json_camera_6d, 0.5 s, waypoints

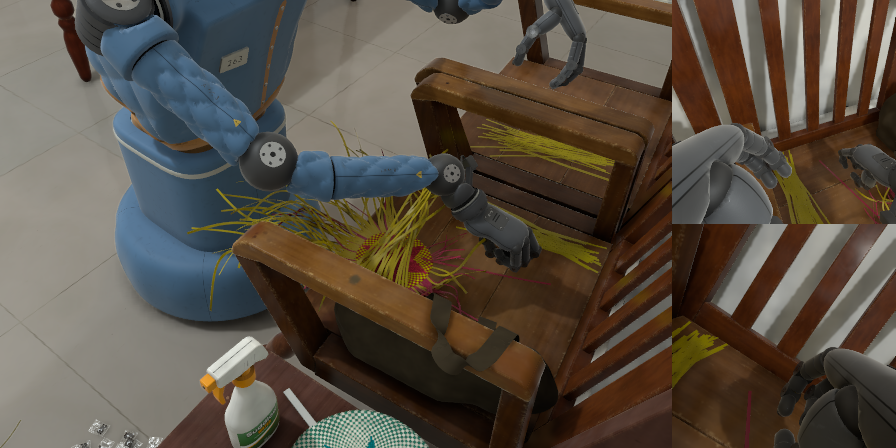R 321 69 1064, 23 72 66, 80 24 -55, 3, tips 17 33 108, 25 60 109, 6 44 75, -13 40 67. L 364 -278 1037, -47 79 39, -79 -58 21, 60, tips 17 -9 124, 27 -85 125, 6 -85 125, -16 -85 121. Camera 859, 0 -71 -71
{"right": {"position": [0.321, 0.069, 1.064], "rotation": [0.553, -0.654, 0.516, 0.800, 0.243, -0.549], "gripper": 0.003, "thumb": [0.017, 0.033, 0.108], "index": [0.025, 0.060, 0.109], "middle": [0.006, 0.044, 0.075], "ring": [-0.013, 0.040, 0.067]}, "left": {"position": [0.364, -0.278, 1.037], "rotation": [-0.391, 0.212, -0.895, -0.790, -0.577, 0.208], "gripper": 0.060, "thumb": [0.017, -0.009, 0.124], "index": [0.027, -0.085, 0.125], "middle": [0.006, -0.085, 0.125], "ring": [-0.016, -0.085, 0.121]}}

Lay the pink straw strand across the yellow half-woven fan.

{"right": {"position": [0.324, 0.074, 1.071], "rotation": [0.737, -0.578, 0.351, 0.627, 0.390, -0.674], "gripper": 0.003, "thumb": [0.017, 0.032, 0.107], "index": [0.025, 0.060, 0.109], "middle": [0.006, 0.044, 0.075], "ring": [-0.013, 0.041, 0.067]}, "left": {"position": [0.364, -0.278, 1.037], "rotation": [-0.391, 0.212, -0.896, -0.790, -0.577, 0.208], "gripper": 0.060, "thumb": [0.017, -0.009, 0.124], "index": [0.027, -0.085, 0.125], "middle": [0.006, -0.085, 0.125], "ring": [-0.016, -0.086, 0.121]}}
